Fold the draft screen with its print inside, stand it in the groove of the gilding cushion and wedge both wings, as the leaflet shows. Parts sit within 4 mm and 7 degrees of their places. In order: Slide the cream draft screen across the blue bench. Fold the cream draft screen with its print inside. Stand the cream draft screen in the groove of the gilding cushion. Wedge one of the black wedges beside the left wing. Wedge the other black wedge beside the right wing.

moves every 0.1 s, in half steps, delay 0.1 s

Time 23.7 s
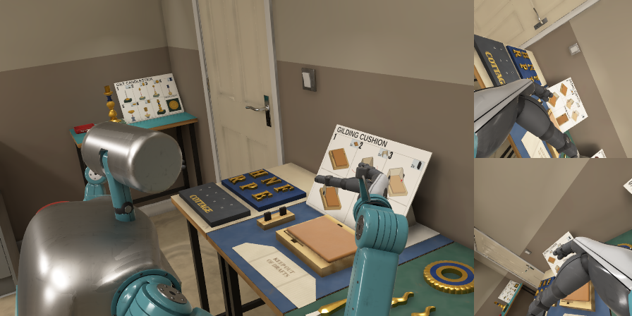C519 R544589471448495585585510552096t515488623i521606624m504606625e519652391 L437612584588485455452465419096t515512623i521394624m504394625e371675551

hold
B501503500
B503510500
B506520500
B510530501
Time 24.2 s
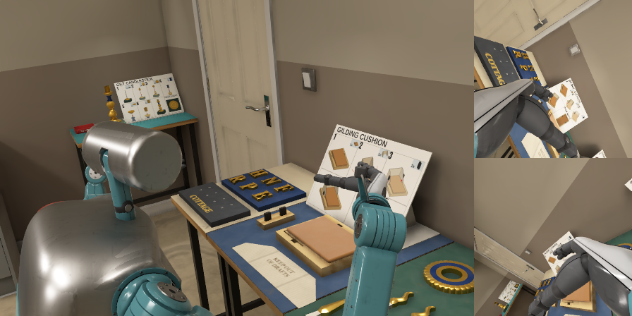C519 R544589474448494585585510552096t515488623i521606624m504606625e519652393 L436612586588485455452465419096t515512623i521394624m504394625e371675553

B513539501
B515547501
B517553501
B518558501
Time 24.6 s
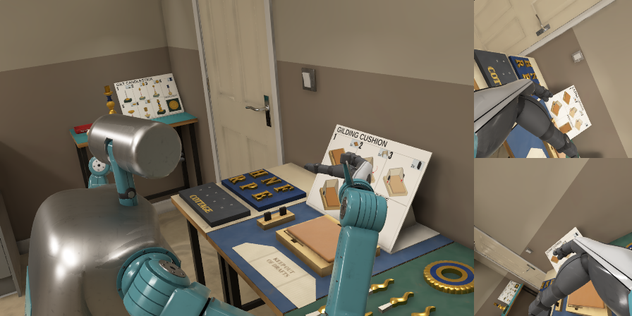C519 R542589493448494585585510552096t515488623i521606624m504606625e517652410 L434612606588485455452465419096t515512623i521394624m504394625e369675570

B519561501
B520563501
B520563501
B519561501
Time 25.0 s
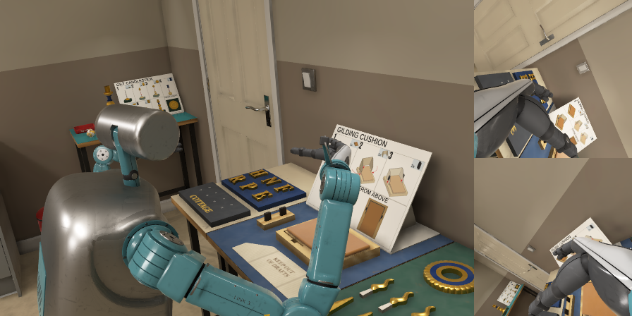C519 R537589522448494585584510553096t515488623i521606624m504606625e514652438 L429612635588485455453465419096t515512623i521394624m504394625e365675598

B518557501
B517552501
B515546501
B512539501
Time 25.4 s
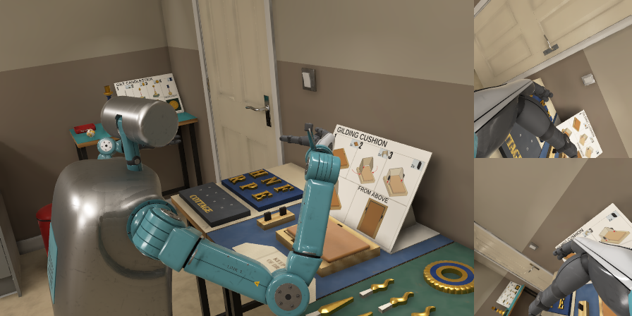C519 R534589549447495585584510553096t515488623i521606624m504606625e510652465 L425612660588485455453465419096t515512623i521394624m504394625e361675624

B509531501
B506521501
B504511500
hold
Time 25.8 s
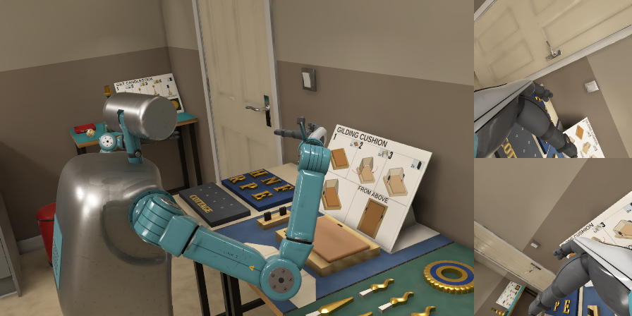C519 R532589562447495585584510553096t515488623i521606624m504606625e508652480 L423612673588484456453465419096t515512623i521394624m504394625e358675639

hold
hold
hold
hold
R500496500 L500496500
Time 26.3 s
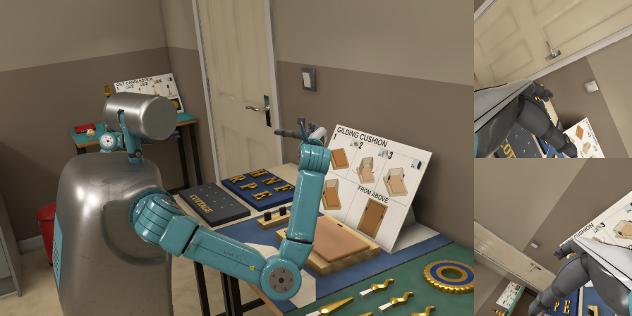C519 R532589561447494585584510553096t515488623i521606624m504606625e508652481 L423612673588485456453465419096t515512623i521394624m504394625e358675639

R499486499e497484494 L499488499e489486497
R496474499e493468490 L496474499e481470493
R494460497501500499500e488456492 L496462499501500499500e480458492
R496452499e489448495 L499454499e480452498
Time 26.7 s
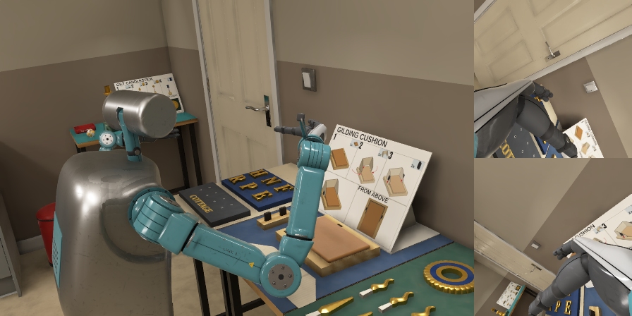C519 R532586561447495585584510553096t515488623i521606624m504606625e508649480 L423609673588484455453465419096t515512623i521394624m504394625e356672639

R500446500e493440496 L500446500e479446505
R500446500e494442497 L500448500e482446505
R500454500e490448499 L500454500e486452500
R500460500e487452499 L500458500e490456499
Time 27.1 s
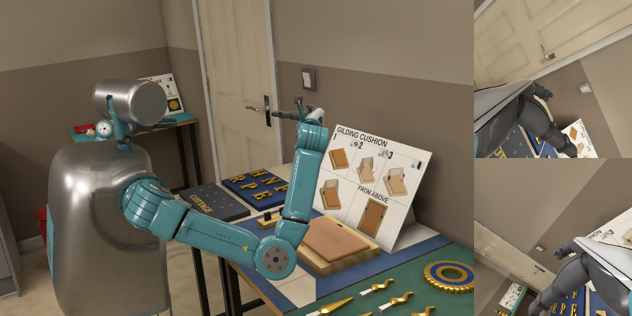C519 R531575561447494585584509553096t515488623i521606624m504606625e506637479 L422598673588484455453466419096t515512623i521394624m504394625e352660640

R500460500e487452499 L500458500e490456499
R500458500e490452499 L500458500e490454499
R500458500e492452500 L500458500e490456499
R501462501e489454500 L500462500e491458497
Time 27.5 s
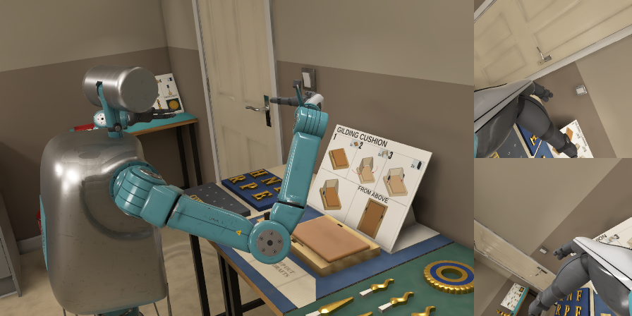C519 R531566561447494585584510553096t515488623i521606624m504606625e503627479 L422589673588484455453466419096t515512623i521394624m504394625e350651640

R501460501e490452502 L500460500e490456499
R500460500e492454500 L500460500e490456499
R500460500e492454500 L501458501e492456500
R503462500e490454502 L501460501e493456499
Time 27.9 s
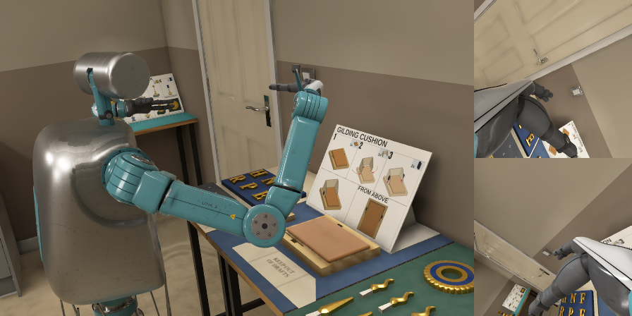C519 R531557561447494585584510553096t515488623i521606624m504606625e501617479 L422580673588484455453466419096t515512623i521394624m504394625e348641640

R503458500e492452503 L501458501e492454500
R501462501e492454503 L501462501e493456499
R501470501e489460500 L501470501499500501500e493462493
R504484501e490472499 L501482501e494472492
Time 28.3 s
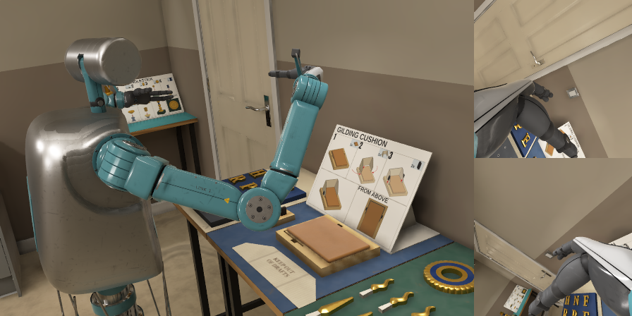C519 R531549561447494585584510553096t515488623i521606624m504606625e499607480 L423571673588484455453466419096t515512623i521394624m504394625e346632640

R503494500499500501500e494488500
R501500501
hold
hold
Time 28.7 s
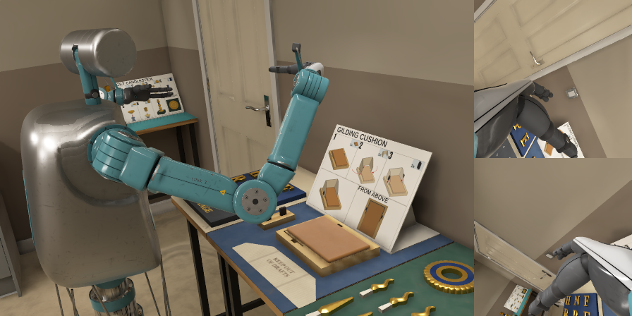C519 R532547561447494585584511553096t515488623i521606624m504606625e498603480 L423569673588484455453465419096t515512623i521394624m504394625e346628638

hold
R499530499495510487500t500503501i500497501m500497500 L521516481510506504500t500497501i500503501m500503500
R499564499491518475500t500508501i500492501m500491500 L546538463523514508500t500492501i500508501m500509500
R498592496488526466500t500512501i500489501m500488500 L565554446530520512500t500488501i500511501m500512500
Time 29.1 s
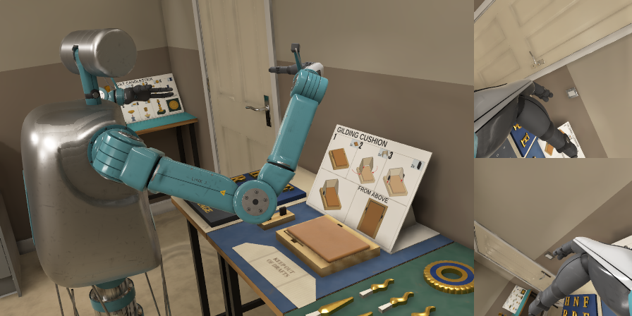C519 R532549562449497586586508551096t515488623i521605624m504606625e497605479 L425571672588487454452467419096t515512623i521395624m504394625e346628638

R498606496485530461500t500512500i500488500m500488500 L573562437536524515500t500488500i500512500m500512500
R493612496483532457500t500511500i500489500m500488500 L576564431540528513500t500489500i500511500m500512500
R486614495485532455500t500512500i500489500m500488500 L576562429541530512500t500499500i500501500m500501500
R476614491485528455500t500514500i500489500m500488500 L576562429540530513500t500491500i500505500m500504500
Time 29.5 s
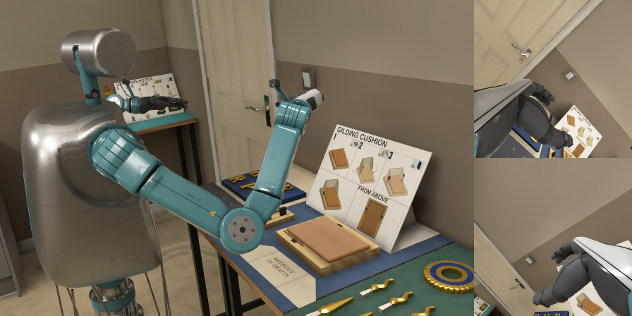C519 R532571561471518594594487532073t515503624i521590625m504591625e488617469 L439584659578508438440482422073t515497624i521410625m504409625e348630637

R466610490486522454500t500512500i500489500m500488500 L577562427541530512500t500497500i500502500
R456606489487510452500t500511500i500488500m500488500 L576562423544530511500t500496500i500504500m500505500
R446604485489498451500t500509500i500488500m500488500 L574560421544532511500t500497500i500502500m500502500
R437598479490492452500t500509500i500487500m500488500 L574558419543534510500t500486499i500509499m500504499
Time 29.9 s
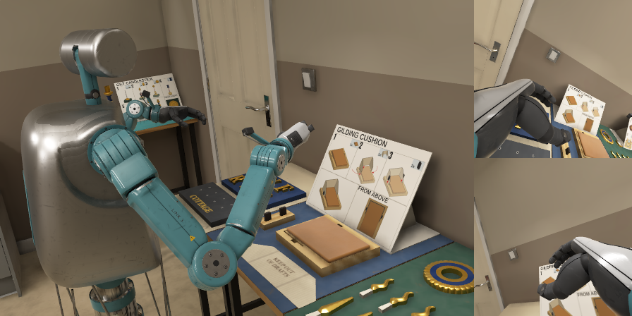C519 R526596559495533594588457519044t515517624i521576626m504576625e470630460 L455598642561535429425499434064t515492624i521413626m504413625e353628643

R429592477490490452500t500510500i500494500m500495500 L573560417544534509500t500499500i500501500m500501500e567490533
R421586475492490454500t500503500i500495500m500495500 L568562416545534507500i500499500m500501500e581500522
R419582473493490455500t500504500 L568560413545534504500i500497500
R416576470502488460500t500502499i500496499m500498499 L565560410547536503500
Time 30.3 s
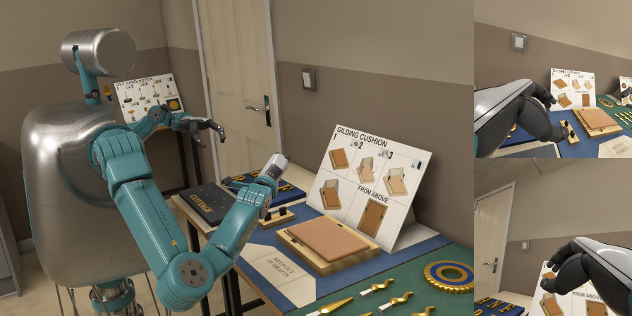C519 R512616554503540592567431528023t515527625i521565626m504566625e460623441 L470612625540561432410511457057t515488624i521416625m504415625e367626650

R411572466509486464500t501510498i500493498m500497499 L562560408550538503500
R407568462513484466500t500501500i500499500m500499500 L560562405550538503500
R406564460515484467500t500505499i500497499m500498500 L559560402550538500500
R407564456519490468500t499497501i500504501m500501501 L557558399552542494500
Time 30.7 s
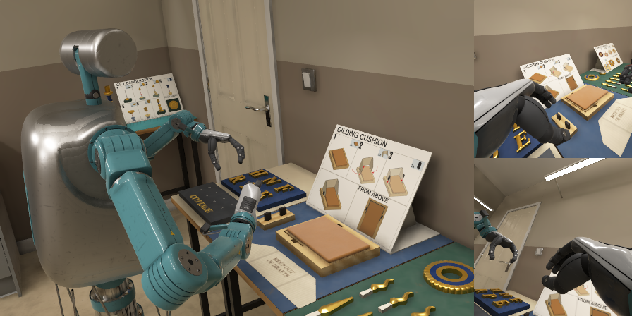C519 R493631547507534594542414529013t516533623i521560624m504563625e458614432 L482626606521583449402518489060t515491625i521416625m504415625e388627649

R410566453522498468500m500501500 L551558397555546489500
R419574449527512465500i500503501 L546558393556548487500
R435582447532526467500 L545558391556548484500
R462586450525546471500 L541556393557548480500
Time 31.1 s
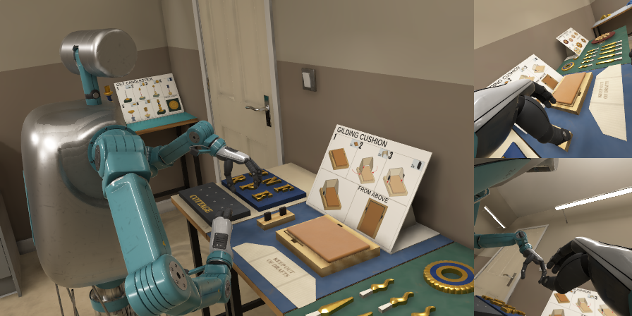C519 R474645536513516598519403514018t515531624i521563625m504563625e449620432 L493640585515597480407520529060t515491625i521416625m504415625e408627639

R487586458516564477500 L535554396556550476500
R507584463507574484500 L531552397554552472500
R517580464500576492500 L527552399551552469500
R523572467496570496500 L524548407546548469500
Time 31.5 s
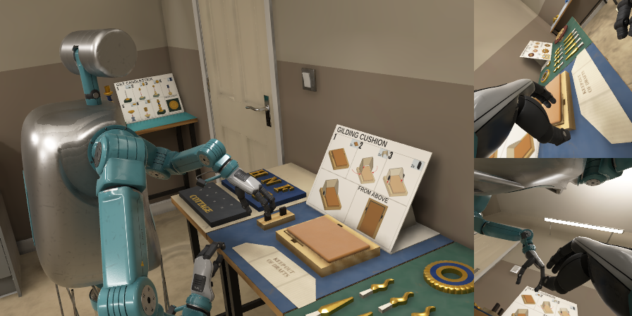C519 R471662525554498584503400496018t515530624i521563626m504563625e430634444 L501652564529595512428514568060t515491625i521416625m504415625e423626627

R523564472493562499500 L520542417540542472500
R519550480494550500500 L517532436533534476500
R514536485496536502500 L513524454524526484500
R508520491497520503500 L506514476513514493500
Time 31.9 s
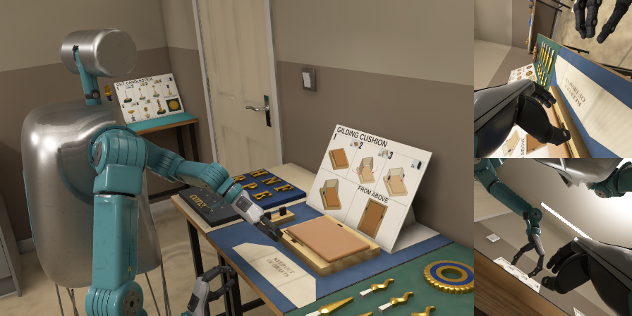C519 R477675518585498553499400499018t515530624i521563626m504563625e419642458 L507660547553580527454501589060t515491625i521416625m504415625e430624615

hold
hold
hold
hold
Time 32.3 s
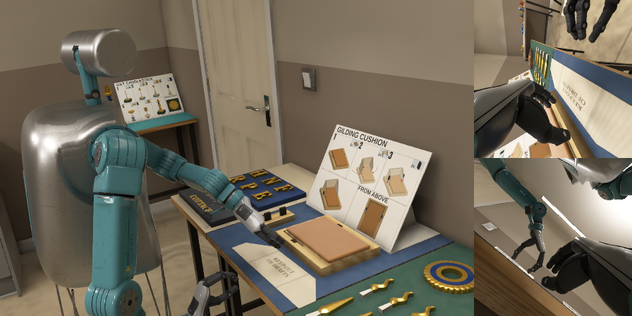C519 R478678516589500545500400501018t515530624i521563626m504563625e418643461 L508662544558577528460497591060t515491625i521416625m504415625e431623613

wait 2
L504518501
L507536501e501500499
L509548503e504496498
L509550503e500500494
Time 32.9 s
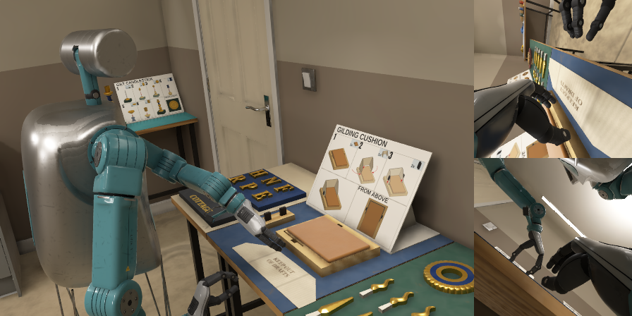C519 R478678516589500545500400501018t515530624i521563626m504563625e418643461 L508665544557577528459497591060t515491625i521416625m504415625e431624612

L504544501499500499500e494506492
R501500501 L499534499e493510493
R507500504 L486518495
R513502507 L471506487
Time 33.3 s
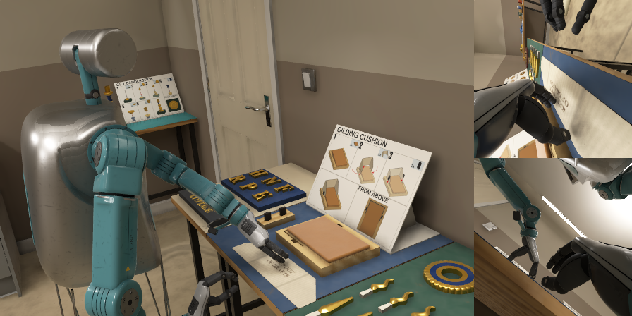C519 R478678516589500545500400501018t515530624i521563626m504563625e418643461 L509674544558577528459498591060t515491625i521416625m504415625e431624611

R519502507 L456504480
R523502508 L447504477e472528495
R523502511 L446504476i502499501e469528492
R521504509501500501500 L450504477
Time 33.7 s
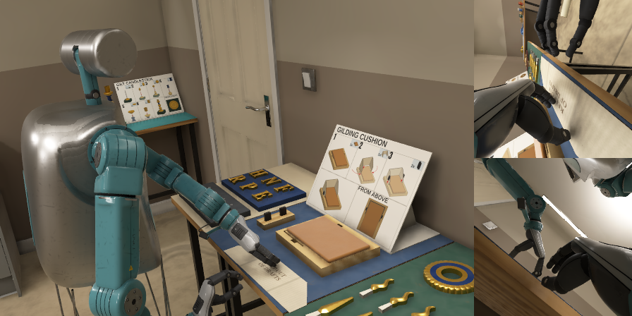C519 R481678518589500545500400500018t515530624i521563626m504563625e420644463 L502675541558576527459499591060t515491625i520416625m504415625e427629610

L458504483
R504500501 L467504488i503500500
L480504492
L491506497
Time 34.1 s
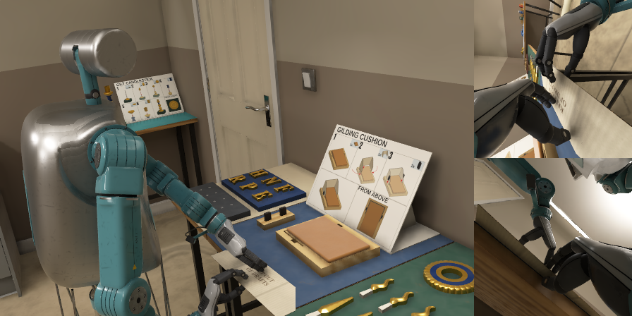C519 R484678519589500545500400500018t515530624i521563626m504563625e422644464 L493674537559576527459499591061t515491624i520415626m504415625e422632609

hold
Li502500500
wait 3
R503504494500496497500t500506500i500495500m500495500 Lt500495500i501505500m500505500
R503504491500494497500 L497502503i500505500
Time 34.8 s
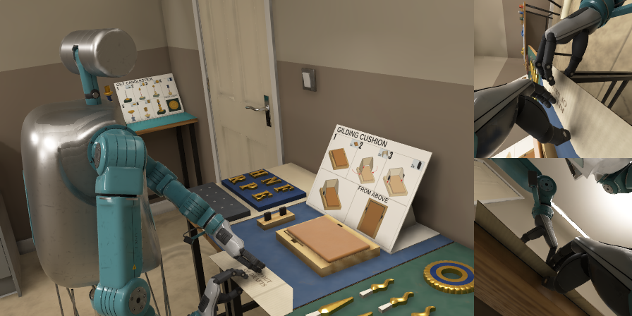C519 R484678519589500545500400500018t515530624i521563626m504563625e422644464 L492674536559576527459499591061t515491624i521416625m504415625e422633609

R503504494i500494500m500495500 L499478504m500505500
Rt500505500i500494500m500495500 L502452510502500504500t500496500i500505500m500505500
Rt500504500i500494500m500495500 L509438514493496510500t499500500i500501500m499500500
R500500500t500504500i500494500m500495500 L512440519484492520500t500496500i500503500m500501500
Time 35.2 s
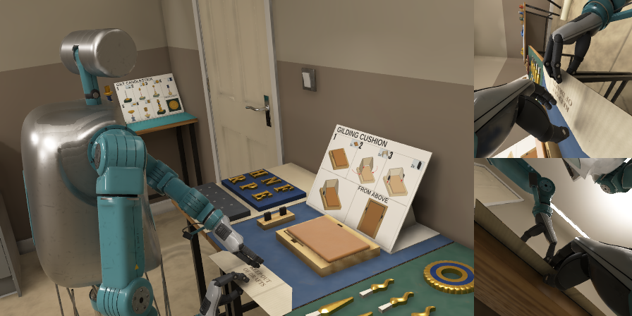C519 R485679518588499548499400500006t515536624i521557626m504558625e423645464 L492670537558577527459498591050t515486625i521421625m504421625e423631610

Rt500505500m500495500 L513440524479492525500t500499500m500502500
Rt500503499i500497499m500500499 L516438526478492526500t500497500m500502500
Rt501509497i499493497m500499499 L516436529478490526500t500491498i500506499m500504499
Rt502514494i499490495m500497497 L516436529477490528500t500497500i500502500m500501500
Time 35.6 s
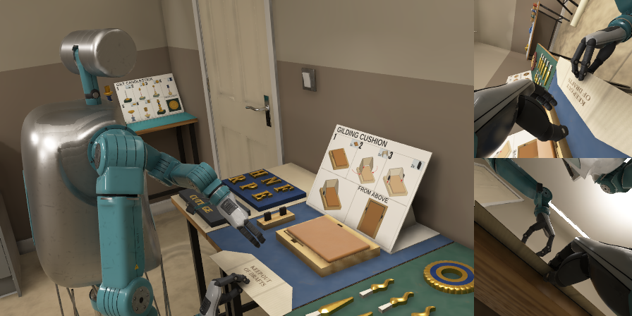C519 R485679518588499548499400500000t515539625i521553626m504553626e423645464 L494657541543588519454504589046t515484625i521423625m504423625e428626615

Rt502515494i499489495m500496498 L516436529477492528500t500501500i500499500
Rt502515494i499488495m500495498 L516436529480492527500
L518438531480490527500m500499500
L518438528478490526500
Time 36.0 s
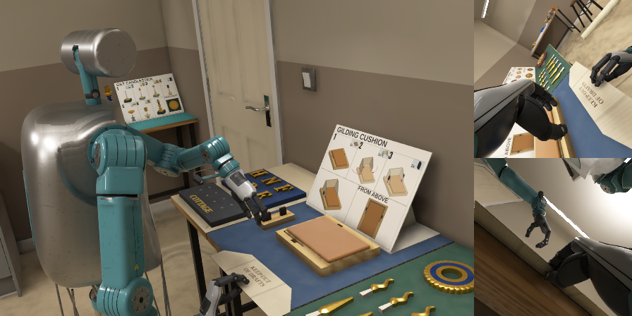C519 R485679518588499548499400500000t515541624i521552625m504553624e423645464 L497644547523597505447508585042t515481624i521424625m504424625e432620619

L516438529478490526500
L516438529478490526500
L518438531477490528500
L516440529478492526500
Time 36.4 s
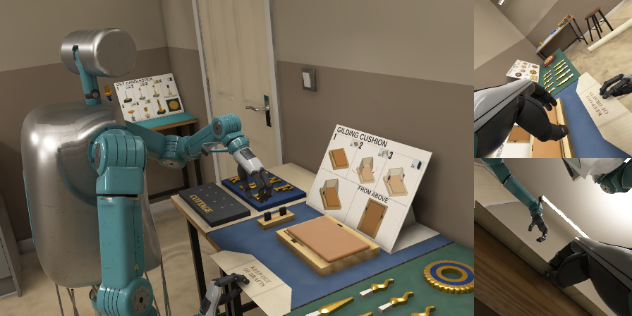C519 R485679518588499548499400500000t515541624i521552626m504553625e423645464 L500630553504599490440511579044t515482624i521424625m504423625e436614621

L515444528479492525500
L515450525482492522500
L510460521486494517500
L508470515490496513500
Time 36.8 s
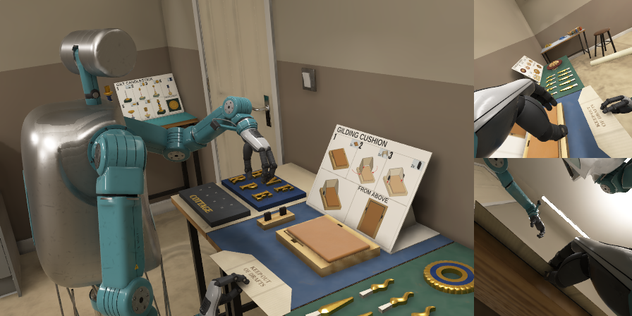C519 R485679518588499548499400500000t515541624i521552626m504553625e423645464 L502618558487596474433511573044t515482624i521424625m504423625e439608622

L504484507
L503496503499498501500
hold
hold
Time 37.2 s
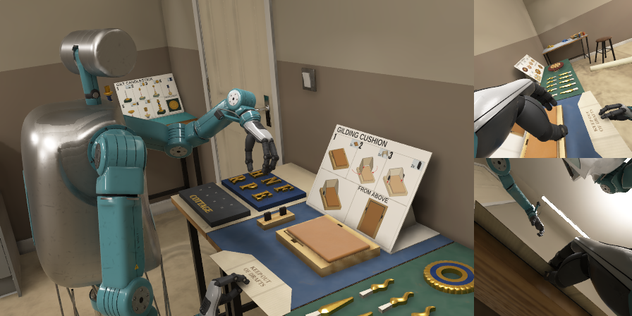C519 R485679518588499548499400500000t515541624i521552626m504553625e423645464 L503614560482594470431510572044t515482624i521424625m504423625e441606622

R500476500477504489500
R500450500453508477500
R500438500431506468500
R500438500420502463500
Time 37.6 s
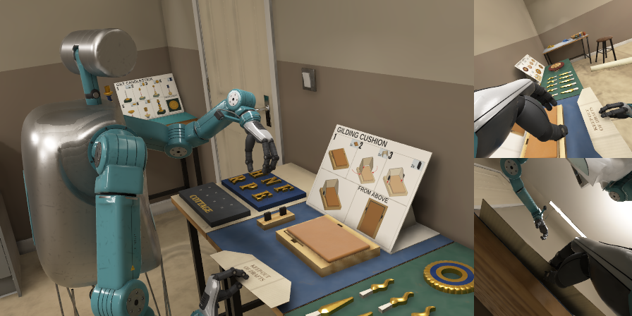C519 R485674518589500545492402516000t515541624i521552626m504553625e421641457 L503614560483594470431510571044t515482624i521424625m504423625e441606622

R499442499413498459500 L500500500
R499450499411498457500t500515494m501497499e504422405
R500458500411498457500e503424421
R500468500411500457500e497428436
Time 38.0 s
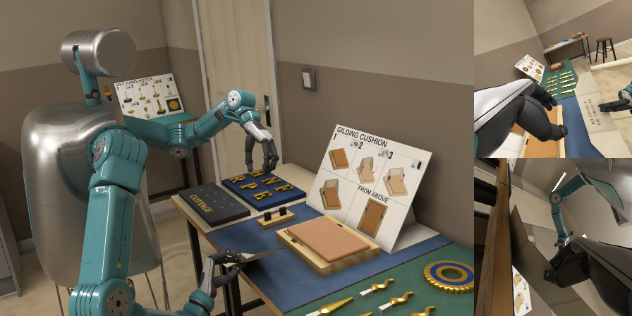C519 R485662518590502544468434568000t516541624i521553626m504551624e420627436 L503614560483594470431510571044t515482624i521424625m504423625e441606622

R500480500413500459500
R499490501411500460500
R499502501411500460500
R499514499413500461500
